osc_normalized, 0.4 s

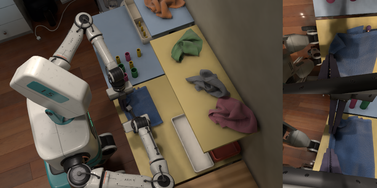R 314 50 28, -12 50 -86, 99 9 -9, 3. L 305 139 30, -7 -21 -97, 99 9 -9, 3. Base. Camera 267 -600 1515, 9 46 -88, 93 -35 -9

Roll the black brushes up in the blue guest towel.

[0.000, -0.010, 0.032, -0.002, -0.040, -0.002, 0.35, 0.013, -0.004, 0.031, 0.007, -0.036, -0.001, 0.34, 0.000, 0.000, 0.000]
